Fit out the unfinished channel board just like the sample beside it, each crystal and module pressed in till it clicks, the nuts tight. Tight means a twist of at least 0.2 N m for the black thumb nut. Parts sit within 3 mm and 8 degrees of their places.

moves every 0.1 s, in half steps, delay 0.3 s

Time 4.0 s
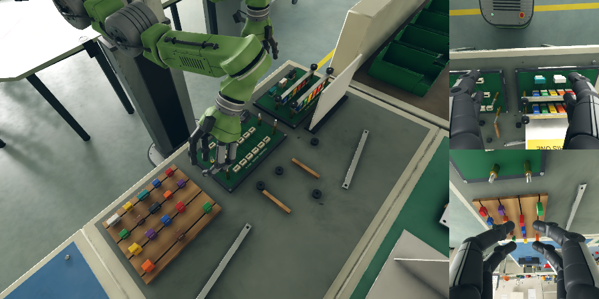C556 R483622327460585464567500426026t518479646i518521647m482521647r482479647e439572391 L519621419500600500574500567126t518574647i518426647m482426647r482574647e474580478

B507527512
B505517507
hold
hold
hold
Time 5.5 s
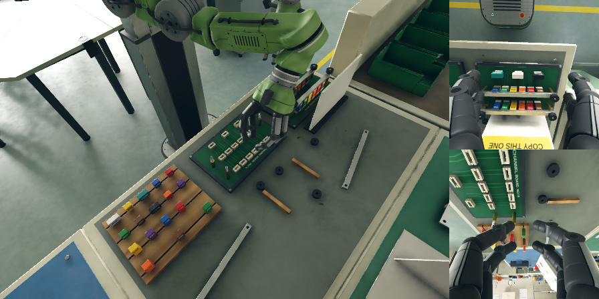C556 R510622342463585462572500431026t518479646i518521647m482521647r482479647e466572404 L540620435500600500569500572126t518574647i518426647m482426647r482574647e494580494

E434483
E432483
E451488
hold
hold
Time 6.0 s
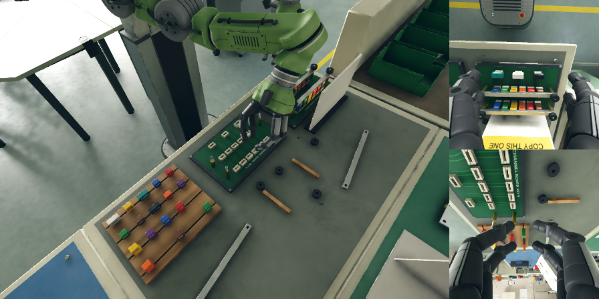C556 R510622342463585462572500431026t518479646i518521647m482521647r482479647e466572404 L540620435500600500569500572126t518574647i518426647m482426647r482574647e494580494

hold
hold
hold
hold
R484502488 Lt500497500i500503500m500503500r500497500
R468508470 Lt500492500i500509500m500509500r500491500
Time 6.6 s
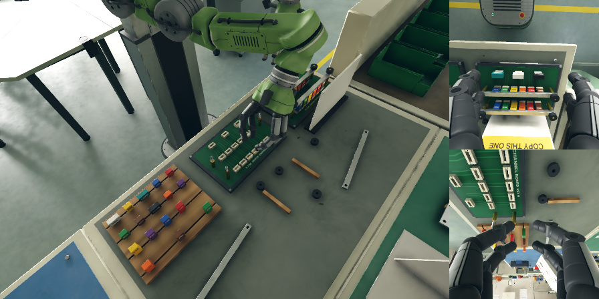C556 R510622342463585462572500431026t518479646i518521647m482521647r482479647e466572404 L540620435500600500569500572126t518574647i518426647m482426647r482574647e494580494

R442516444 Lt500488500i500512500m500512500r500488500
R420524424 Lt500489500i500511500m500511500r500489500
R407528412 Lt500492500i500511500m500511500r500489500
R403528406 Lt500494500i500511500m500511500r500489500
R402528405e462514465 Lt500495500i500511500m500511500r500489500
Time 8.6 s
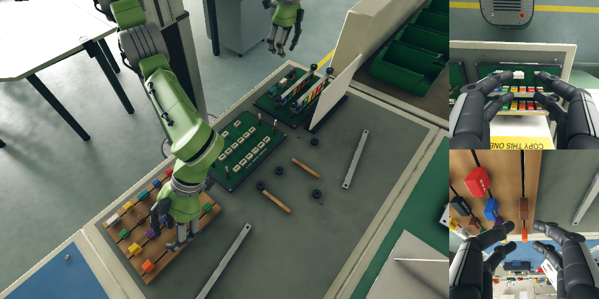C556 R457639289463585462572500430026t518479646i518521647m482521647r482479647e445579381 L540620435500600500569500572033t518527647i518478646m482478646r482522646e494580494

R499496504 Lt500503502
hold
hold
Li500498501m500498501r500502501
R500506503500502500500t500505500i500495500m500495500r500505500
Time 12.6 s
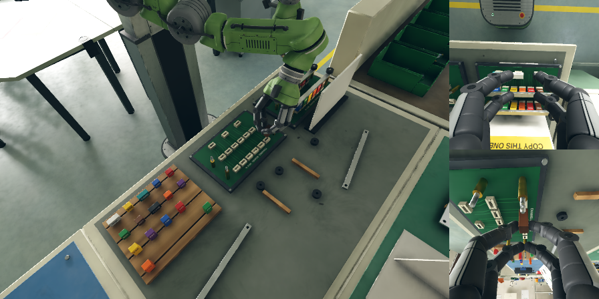C556 R519637362462585462571500430010t518487646i518513646m482507644r482493644e470579412 L540620435500600500569500572032t518524647i518476647m482476647r482524647e494580494

Rt500502500i500496499r500498501
Ri500497499m500503501r500498501
R496498499r500498501
Rt500502499i500498499r500498500
Rm500502500r500498500
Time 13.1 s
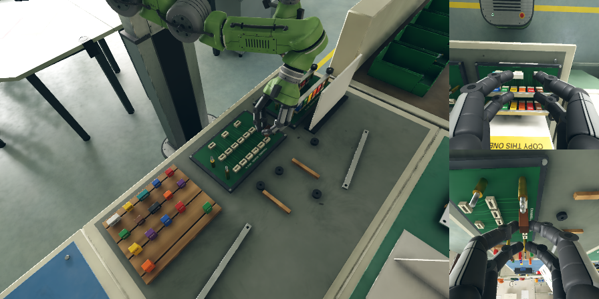C556 R519637362463585462571500430011t518487647i518513647m482509645r482491645e469578412 L540620435500600500569500572032t518524647i518476647m482476647r482524647e494580494

Rt500501499
hold
R499500502t500504498i500494498m500497499r500503499
R497508500498498499500t500513494i500481492m500484493r500516493
R497516500t500524487i500466480m500469482r500531482
R496516502t500533479i500456467m500461470r500539470
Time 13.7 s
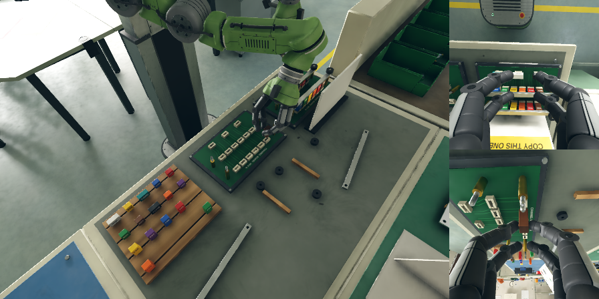C556 R518637362463585462571500430012t518486647i518514647m482512646r482489646e469578412 L540620435500600500569500572032t518524647i518476647m482476647r482524647e494580494

R499512502t500531481i500458469m500465474r500535474
R499512502t500530482i500458471m500466475r500533475
R499514502t500528483i500459472m500467477r500532477
R497518500501498498500i500460473m500468478
R497518500t500527484m500469478r500531478
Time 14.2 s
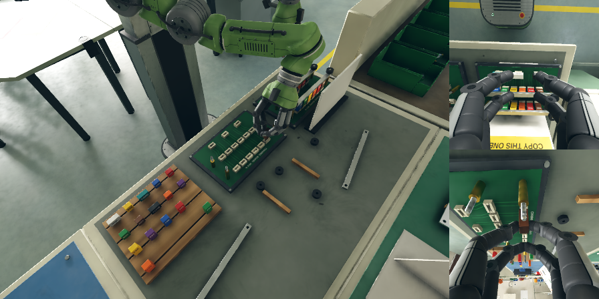C556 R518640362463585461572500431007t518489645i518512646m482505643r482496643e469580412 L540620435500600500569500572032t518524647i518476647m482476647r482524647e494580494

R497518500i500461474
R496522502
R494522501t501528484i500460472m500468477r500532477
R496518499t501529483i500459471m500467476r500533476
R496504499
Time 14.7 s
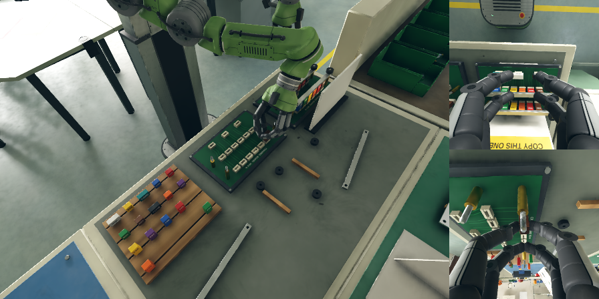C556 R519643362464585461572499431007t518489645i518512646m482505643r482495643e469581412 L539620436500600500569500572032t518524647i518476647m482476647r482524647e494580494

R494492501
R497490500
hold
Ri500460472
Rt500528483i500460473m500468477r500532477
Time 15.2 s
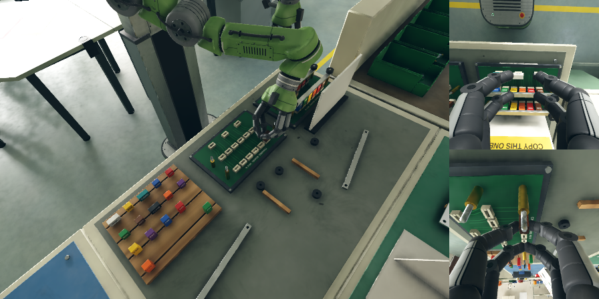C556 R518643362464585462573499431007t518489645i518512646m482505643r482496643e469581412 L540620435500600500569500572032t518524647i518476647m482476647r482524647e494580493

Rt500522489i500469482m500475485r500525485
R499496502t500508497i500488495m500491496r500509496
Rt500499500i500501500m500501500r500499500
Rt500499500
Rt500499499i500501499m500501499r500499499
R497498500t500498499i500501499m500501499r500499499
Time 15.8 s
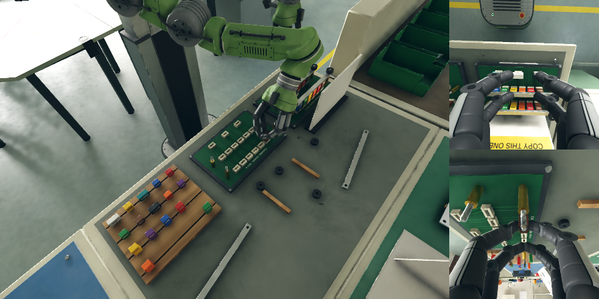C556 R519642362464585461573500431008t519488646i518512646m482505644r482495643e469581412 L540620435500600500569500572032t518524647i518476647m482476647r482524647e494580494

R497494500t500495500i500505500m500507501r500493501
R497482500t500492500i500507500m500510502r500489502e501486498 Le501502498
R493468499t500495501m500511503r500489503
R477450484i500503500m500508502r500492502
R456440465500502500500m500505501r500495501
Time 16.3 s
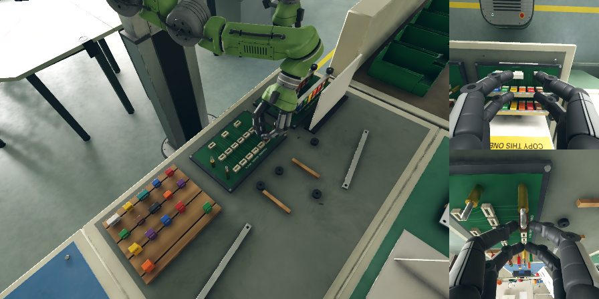C556 R519642362464585461572499431015t519484646i518515646m482509643r482492643e469581412 L540620435500600500569500572032t518524647i518476647m482476647r482524647e494580494

R429452442r500497501
R410476424
R400494414
R397502411
R395506413
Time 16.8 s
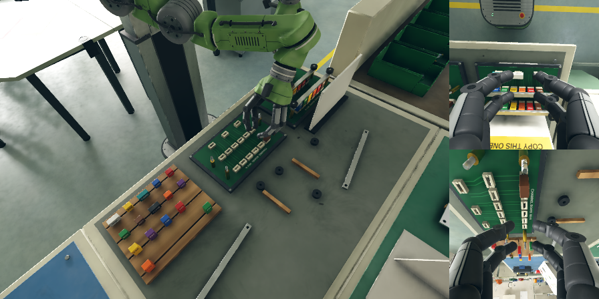C556 R513631357465585462572499431026t519479647i518521646m482520646r482480646e462579411 L540620436500600500569500572032t518524647i518476647m482476647r482524647e494580494

R397504414
R399504415
R399504415
R400508417
R406512419499500502500
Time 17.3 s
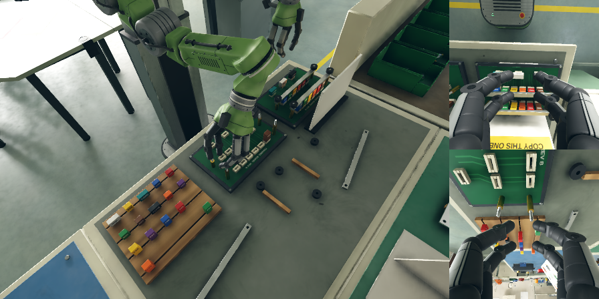C556 R484630332464585462572499431026t519479647i518521646m482520646r482479647e448584406 L540620435500600500569500572032t518524647i518476647m482476647r482524647e494580494

R422522434
R440528450499500502500
R465528473
R485522490
R496512499
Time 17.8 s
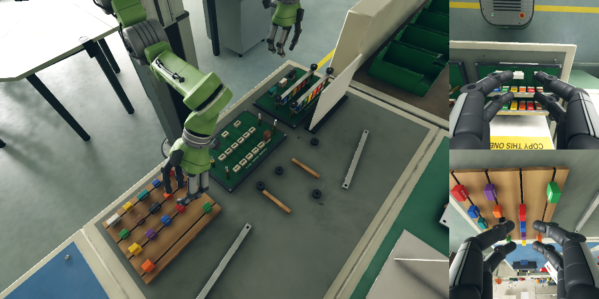C556 R460634311464585463572500430026t519479647i518521646m482520646r482479647e441586399 L539620435500600500569500572032t518524647i518476647m482476647r482524647e494580494

hold
hold
hold
hold
hold
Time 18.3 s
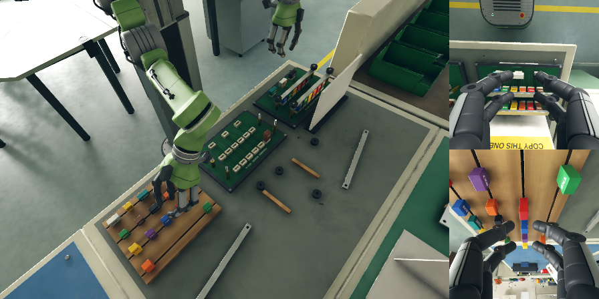C556 R455639307463585462572500430026t519479647i518521646m482520646r482479647e439587397 L540620435500600500569500572032t518524647i518476647m482476647r482524647e494580494

R500498503
R502498504
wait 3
R499514502t500505500i500496501m500496501r500505500
R499528502
R499532502t500505500i500496500m500496500r500505500
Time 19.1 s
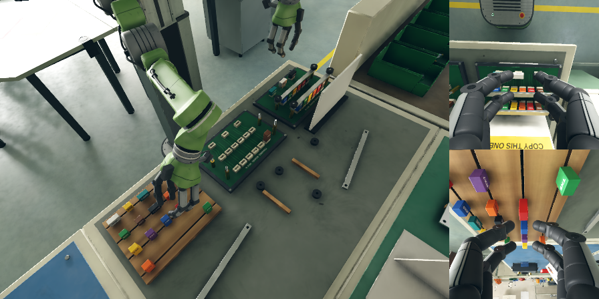C556 R456639307463585462572500430026t519479647i518521646m482520646r482479647e439588398 L540620435500600500569500572032t518524647i518476647m482476647r482524647e494580494

R499524502t500504500i500494500m500495500r500505500
R499512502t500508497i500487495m500487495r500513495
Rt500502500i500498500m500498500r500502500
Rt499505499i500494498m500494498r500506498
R499496504t499511495i500486494m500489495r500511495
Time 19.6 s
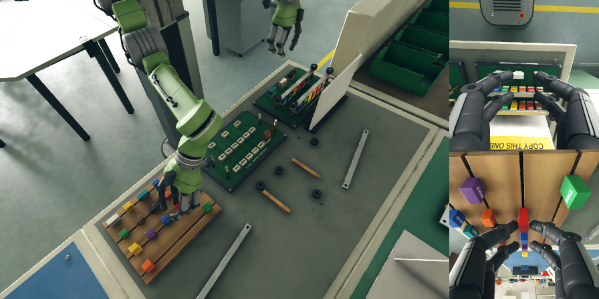C556 R456645307463585462572500430014t519485647i518515647m482515647r482485647e439589397 L540620435500600500569500572032t518524647i518476647m482476647r482524647e494580494

R500484503t500516492i500478489m500481490r500519490
R502466504t500511494i500483492m500488494r500512494
R516438515t500509496i500485494m500492497r500507497
R534422532t500508497i500486495m500494498r500506498
R561430555t500510497i500484494m500491497r500508497
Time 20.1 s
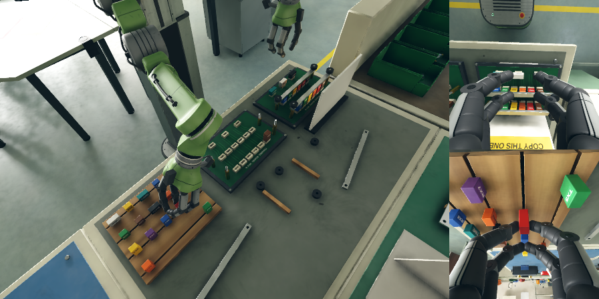C556 R456643307463585462572500430008t518489645i518513646m482506643r482495643e439589398 L539620435500600500569500572032t518524647i518476647m482476647r482524647e494580494

R583452575t500510496
R599470588t500509496i500487495m500493497r500507497
R605482590t500507498i500490497m500497499r500503499
R606488591t500505499i499493498m500499500r500501500
R604490591t500503499i499495498m500501500r500499500
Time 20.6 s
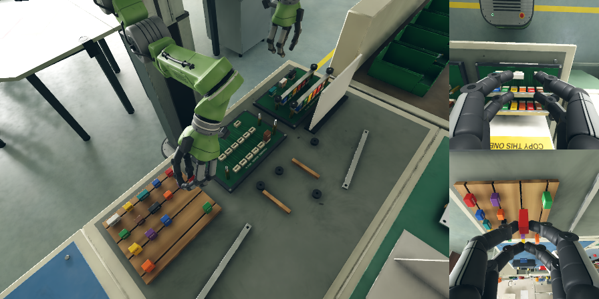C556 R470628320464585461572499431009t518488646i518512646m482506644r482494644e443586402 L539620435500600500569500572032t518524647i518476647m482476647r482524647e494580494

R604492591i499496499m500502501r500498501
R602494590t500502499i499497499m500503501r500498501
R596510585i499497499m500503501r500498501
R585528577t500502499i499497499m500503501r500498501
R559548554i499498499r500498501
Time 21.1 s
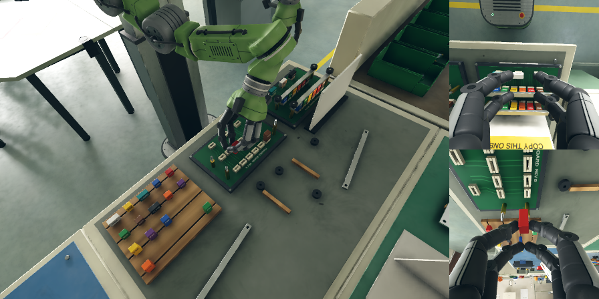C556 R497625343463584461572500430010t518487647i518513647m482508645r482492645e454582407 L540620435500600500569500572032t518524647i518476647m482476647r482524647e494580494

R532558530t500501499i499498499
R512550514i499498499m500501500r500498500
R502532504t500501500i499498499m500501500
R499514502i499498499r500499500
Rt500505499i499494498m500496499r500504499
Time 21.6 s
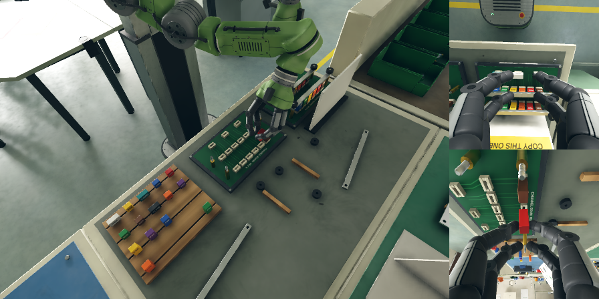C556 R513634357462584462572501430011t518487646i518514647m482511646r482490646e466582411 L540620436500600500569500572032t518524647i518476647m482476647r482524647e494580494

Rt500506498i499492497m500495498r500506498
Rt500505498i499493498r500504499
R497500500t500505498i499491497m500496499r500504499
R496508499498500499500t500512494i499482492m500488494r500512494
R494514501497500498500t500520490i499471485m500478488r500523487
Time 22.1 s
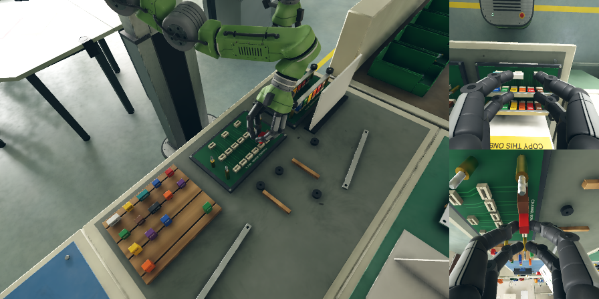C556 R514638357463585462572500430010t518487647i518514646m482508645r482493645e466583411 L540620435500600500569500572032t518524647i518476647m482476647r482524647e494580494

R494516501t500522488i499469482m500476485r500524485
R496518502t500522489i499468482m500476486r500524485
R497518500i499468482
R499518502i499468481m500476485r500524485
R497518500i499468482m500476486
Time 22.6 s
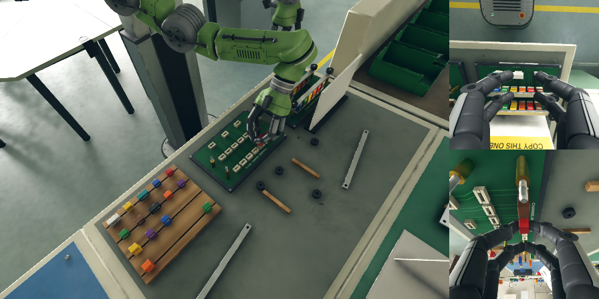C556 R513642357464585461572499430008t518489646i518512646m482505644r482495644e465585411 L540620435500600500569500572032t518524647i518476647m482476647r482524647e494580494

R497522500i499469483
R494522501i499469483
R496518499t501523488i500468482m500476485
R496506499502500501500
R496492499
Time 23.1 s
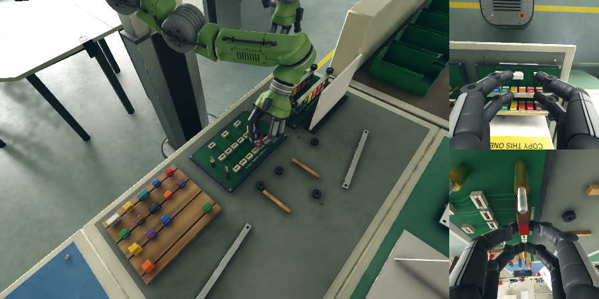C556 R514643357465585460572498430007t517489646i518512646m482505644r482495644e465585411 L539620436500600500569500572032t518524647i518476647m482476647r482524647e494580494

R497492500
R497492500
hold
hold
R499496502t500517492i500476488m500482490r500518490
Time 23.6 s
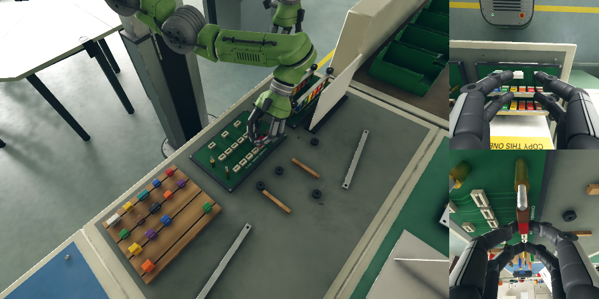C556 R514643357464585462572499430007t518488646i518512646m482505643r482495644e465585411 L540621435500600500569500572032t518524647i518476647m482476647r482524647e494580493

R499498502t500506498i500491497m500494497r500506497
Rt500499500i500501500m500501500r500499500
Rt500499500i500501500m500501500r500499500
R497496500t500498500i500501500m500501500r500499500
R497494500i500502500m500502500r500498500
R497482500t500495499i500505499m500507500r500493500
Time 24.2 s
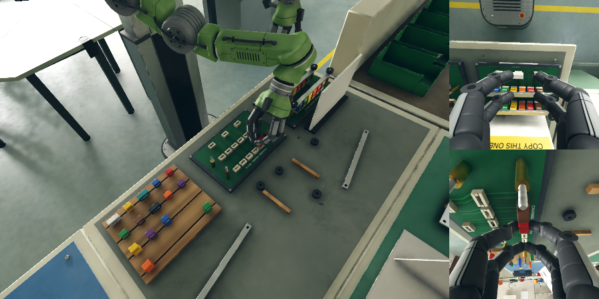C556 R514643357464585461572498430010t518487647i518513647m482506644r482494644e465585411 L540620435500600500569500572032t518524647i518476647m482476647r482524647e494580494

R494468498t500493499i500507499m500510501r500489501
R479450481t500495500i500505500m500510502r500489502
R461442459m500508502r500492502
R439454432
R423478414r500497501
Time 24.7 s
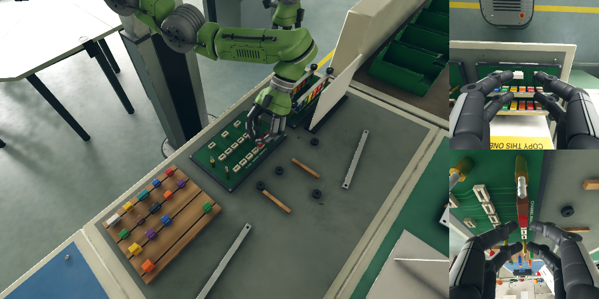C556 R513639357464585461572498430020t518482646i518518646m482513644r482488644e464585411 L540620435500600500569500572032t518524647i518476647m482476647r482524647e494580494

R413496404t500499500
R413502401
R413506401500500503500
R414506402
R414504402e475496460
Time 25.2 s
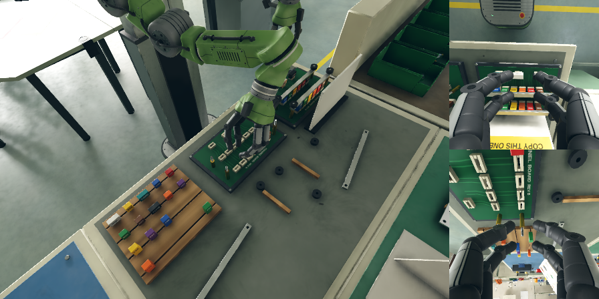C556 R498630339465585461572498430025t518480647i518521647m482520646r482480647e456585406 L540620435500600500569500572032t518524647i518476647m482476647r482524647e494580494

R414504402e475492457
R411506402
R413506404
R414504402
R415504401
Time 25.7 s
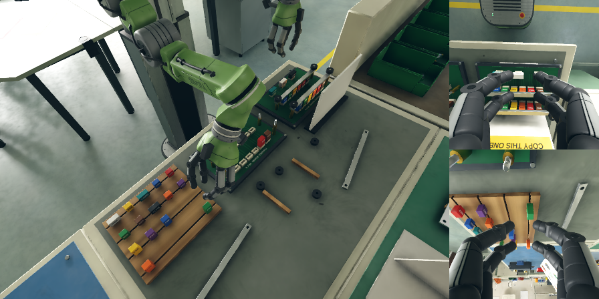C556 R475632312463585462572500430026t518479647i518521647m482520646r482479647e449585395 L540620435500600500569500572032t518524647i518476647m482476647r482524647e494580494

R416506403500500500500
R419508409
R431510423
R446516440
R467516464
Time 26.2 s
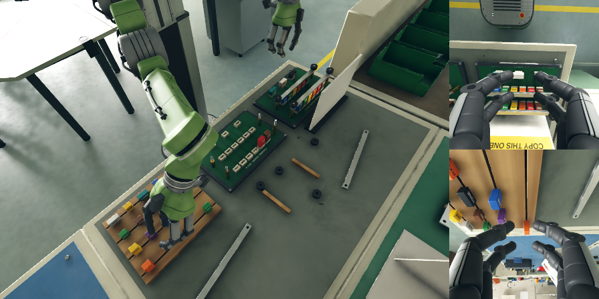C556 R453634286463585463571500430026t518479647i518521647m482520646r482479647e443581380 L539620435500600500569500572032t518524647i518476647m482476647r482524647e494580494

R485514483
R497508498
hold
hold
hold
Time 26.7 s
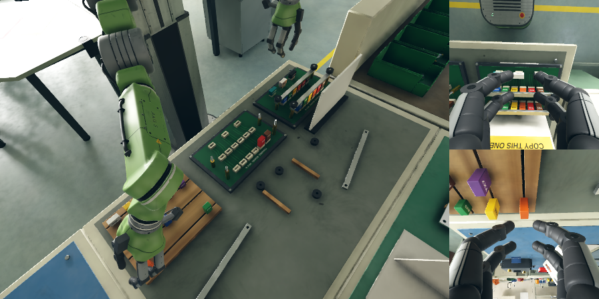C556 R440638272463585463571500430026t518479647i518521647m482520646r482479647e440574368 L539620435500600500569500572032t518524647i518476647m482476647r482524647e494580494

R500498503
hold
R500506503t500505500i500495500m500496500r500505500
R500520503499498502500
R502528504t500505500i500495500r500505500
R502528504t500505500i500495500m500496500r500505500
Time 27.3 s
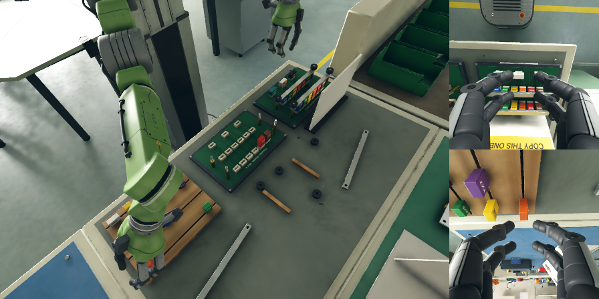C556 R440639272463585462571500430026t518479647i518521647m482520646r482479647e440574368 L539620435500600500569500572032t518524647i518476647m482476647r482524647e494580494

R500516503t500501500i500499500m500500501r500501500
R499508504t500509496i500486494m500487495r500514494
Rt500519491i500473486m500474487r500527486
Rt500522489i500469483m500469483r500531483
R499488504t500523489i500468482m500475486r500524486
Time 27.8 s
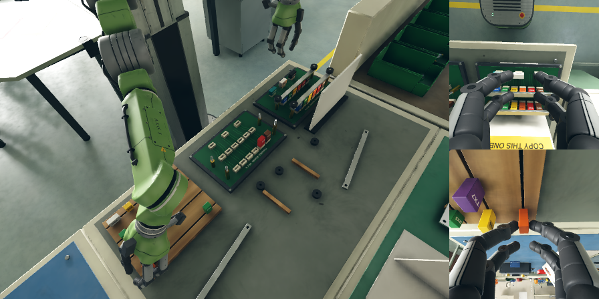C556 R441645272463585462572500431013t518485647i518515647m482516647r482485647e440574368 L539620435500600500569500572032t518524647i518476647m482476647r482524647e494580494

R500474503t500521489i500470483m500477487r500522487
R509454515t500519490i500472485m500480489r500519489
R527434534t500517492i500475487m500483491r500517491
R549432561t500515493i500477489m500485492r500515492
R569448584i500478489m500486493r500514493
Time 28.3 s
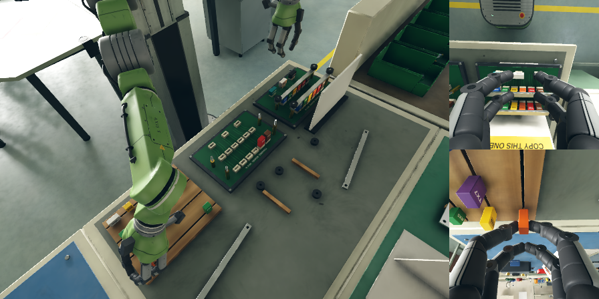C556 R441642272463585462572500431008t518488645i518512645m482506643r482496642e440575368 L539620435500600500569500572032t518524647i518476647m482476647r482524647e494580494

R582468600t500514494i500479491m500487494r500513494
R588480605t500513494i500480491m500488494r500512494
R590484606i500481492m500489495r500511495
R590486606t500512495i500483492m500490495r500510495
R588486608t500511495i500484493m500491496r500508496
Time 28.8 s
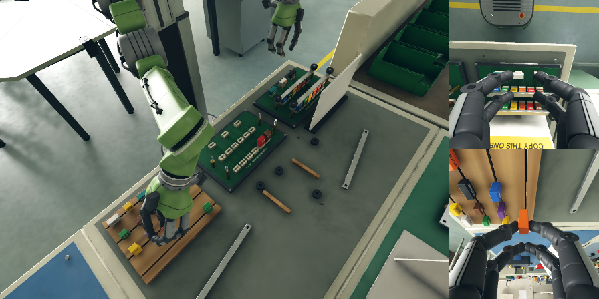C556 R456630291464585461573499431008t518488646i518512646m482506643r482495643e443582382 L539620435500600500569500572032t518524647i518476647m482476647r482524647e494580494

R589486608t500510496i500485494m500492497r500508497
R590486609i500486494m500493497r500507497
R590486606t500509496m500494497r500506497
R590488606i500487495m500495497r500505497
R588490605t500508497i500489496m500496498r500504498
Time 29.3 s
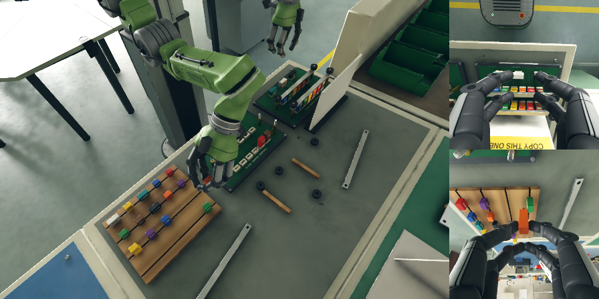C556 R480626318463584461572500431009t518487646i518512646m482507644r482495643e449585397 L539620435500600500569500572032t518524647i518476647m482476647r482524647e494580494

R582502600501502498500t500507497
R575524592t500508497i500488495m500495498r500505498
R557548570
R535562543
R515558520
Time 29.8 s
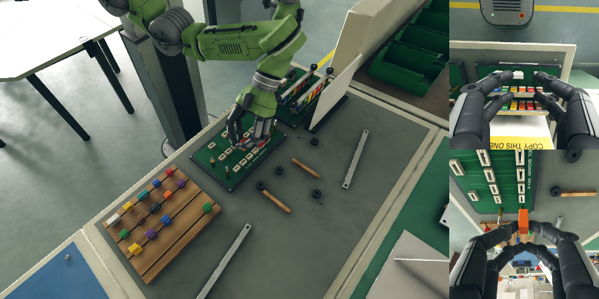C556 R500624342463585461572499431009t518487646i518512646m482507643r482495643e458584406 L540620435500600500569500572032t518524647i518476647m482476647r482524647e494580494

R504542508r500504498
R498522503
Rt500507497i500489496m500496499r500504499
R499500502
hold
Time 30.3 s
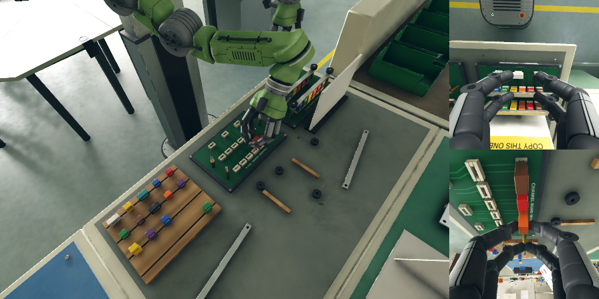C556 R509638352463585462572500430009t518487646i518512646m482507643r482495643e463586409 L540620435500600500569500572032t518524647i518476647m482476647r482524647e494580494

Ri500490496r500503498
R497502500t500515493i500479490m500486492r500514492
R497510498t500525486i500465479m500472482r500527482
R496518499502498501500t500531480i500457469m500465473r500535473
R497518500t500532480i500457468m500465473r500535473
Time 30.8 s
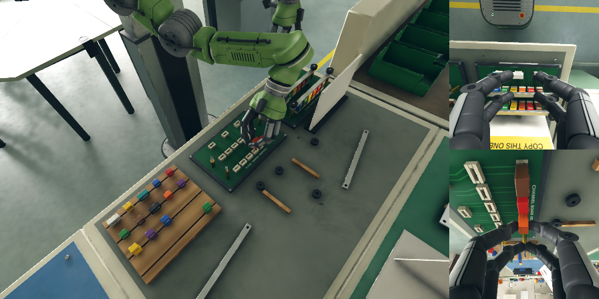C556 R509639352463585462572500430009t518487646i518512646m482507644r482494644e462587409 L540620435500600500569500572032t518524647i518476647m482476647r482524647e494580494

R499516502500500500500t500532479i500456467m500464472
R499516502r500535472
R499518502i500455466
R496522502
R496522502
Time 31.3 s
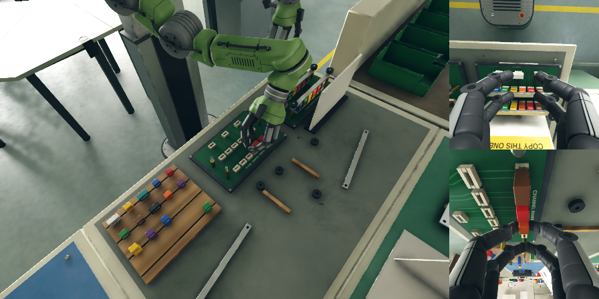C556 R509643352463585462572501430007t518489645i518512646m482506643r482496642e463588409 L540620435500600500569500572032t518524647i518476647m482476647r482524647e494580494

hold
R497512500
R497498500
R497490500
hold
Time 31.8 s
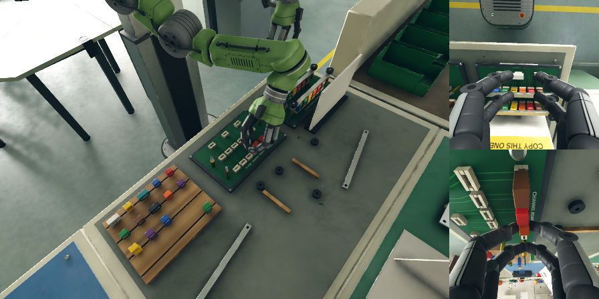C556 R509644352464585462572499431007t518489645i518512645m482506643r482496642e463588409 L539620436500600500569500572032t518524647i518476647m482476647r482524647e494580493

hold
hold
R499494502t500517491i500474486m500479488r500520488
R500498503t500499500i500499500m500499500r500501500
Rt500499500i500501500m500501500r500499500
